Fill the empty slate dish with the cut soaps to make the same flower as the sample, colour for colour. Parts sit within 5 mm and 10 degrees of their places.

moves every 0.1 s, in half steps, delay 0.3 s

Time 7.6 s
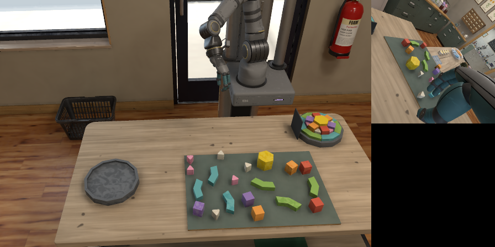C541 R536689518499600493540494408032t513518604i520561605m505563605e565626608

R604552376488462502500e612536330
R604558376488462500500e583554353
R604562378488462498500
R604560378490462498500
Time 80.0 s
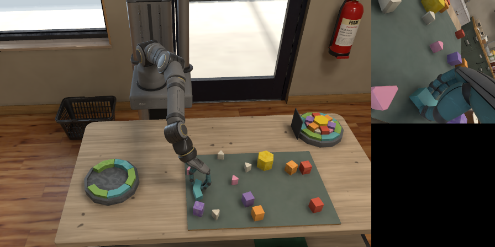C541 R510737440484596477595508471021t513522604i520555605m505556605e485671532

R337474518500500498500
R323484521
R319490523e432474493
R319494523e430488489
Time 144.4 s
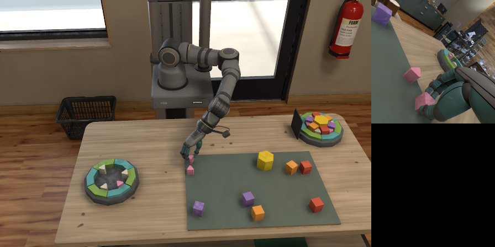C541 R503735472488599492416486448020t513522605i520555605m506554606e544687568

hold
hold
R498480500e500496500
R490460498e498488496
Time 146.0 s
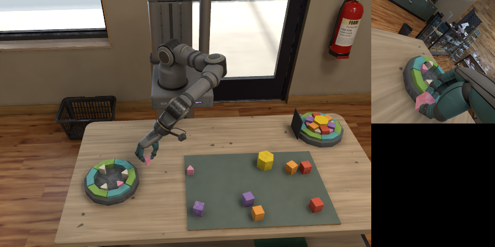C541 R458722457489599496409488461018t513524605i520555605m505554605e521680538

R377500461500508498500
R401508468500506500500t500513496
R433518479
R461524486498502500500
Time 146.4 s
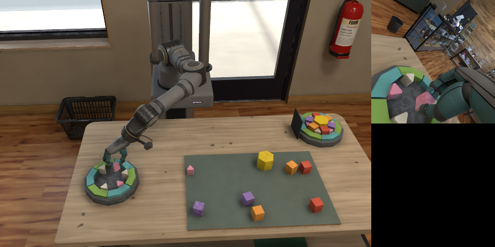C541 R435721449489599498406489467018t513524605i520555605m505554605e504680528

R482520493
hold
hold
hold
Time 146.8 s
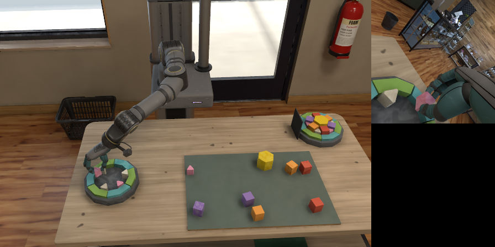C541 R421723445489599499405489470018t513524605i520555605m505554605e489682525

hold
hold
hold
R502498502
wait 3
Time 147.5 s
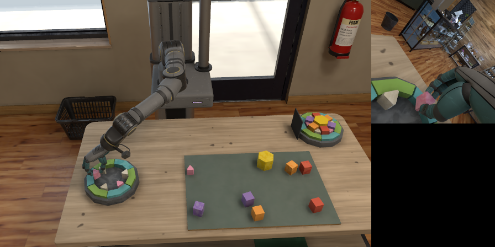C541 R420725444489599498405489470018t513524605i520555605m505554605e488683524

hold
R500502500500498500500
R498504498500498498500
R498518498
R498530500
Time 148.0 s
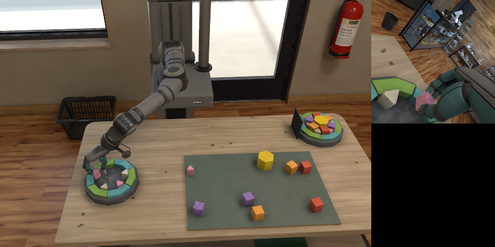C541 R421724445489599498405489470018t513524605i520555605m505554605e489683525

R498536500
R496532500
R494524498
R492516500
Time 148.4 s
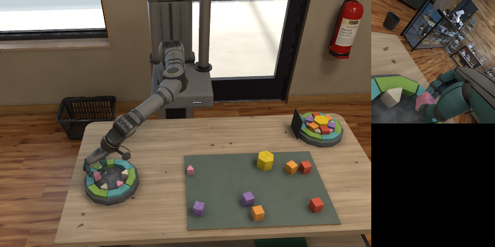C541 R421729444490599498405490470018t513524605i520555605m505554605e488684524

R492510498498500500500
hold
hold
R498500500
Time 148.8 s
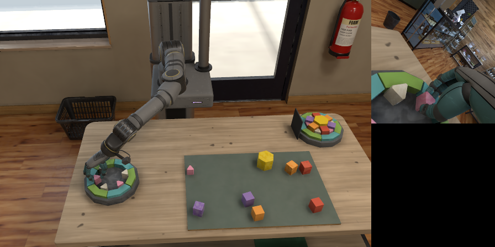C541 R420732444490599498405490470018t513524605i520555605m505554605e487686524

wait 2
Rt499506498i500497499m500497499
Rt500501500i500499500m500499500
Rt500499500i500501500m500501500
Rt500499500i500502500m500502500
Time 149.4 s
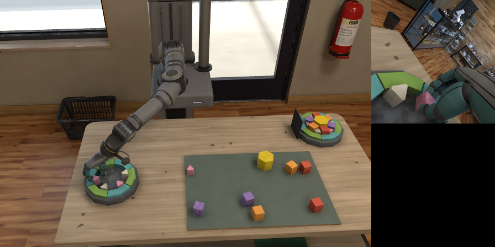C541 R419733444490599497405490470018t513524605i520555605m505554605e487686524

Rt500499500i500503500m500503500
R500496500t500498500i500503500m500503500
R504478502500498500500t500493500i500508501m500508500e506494498
R514460503500494500500i500506501e518482501
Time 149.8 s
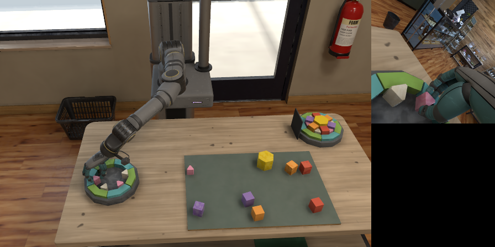C541 R419733444490599497405490470022t513522605i520556605m505556606e487686524

R550450508502482498500e558466510
R591456516502466494500i500501500e599450526
R635472526504446492500e626430543
R661488533506430490500e624416559
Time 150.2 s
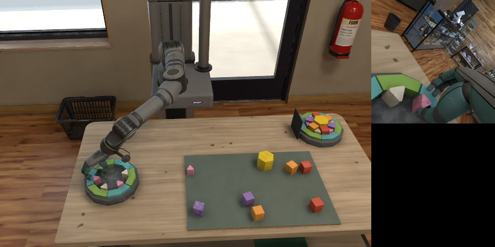C541 R420729444490599497406490468035t513516605i520563606m505563606e488685524

R669500535510418490500e599404570
R669504535512410490500e565400571
R667504533512408490500e535400569
R667504531512408492500e515410563
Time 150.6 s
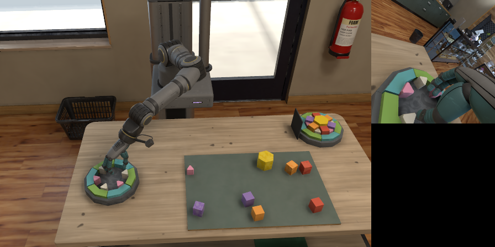C541 R446724449496600497424495435037t512515605i520563606m505564606e511671533

R663502529514412493500e506426554
R657502526512420494500e504446544
R639502524510436496500
R617500521508452498500
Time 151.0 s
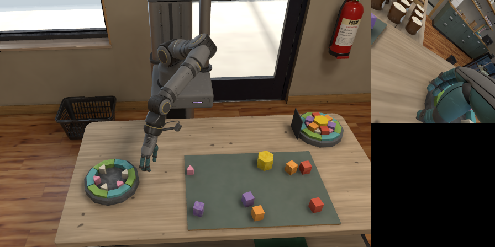C541 R471725454500600502461502408037t512515605i520563606m505564606e515658542

R589500516506468498500
R564500511504480498500
R536500505502490498500
hold
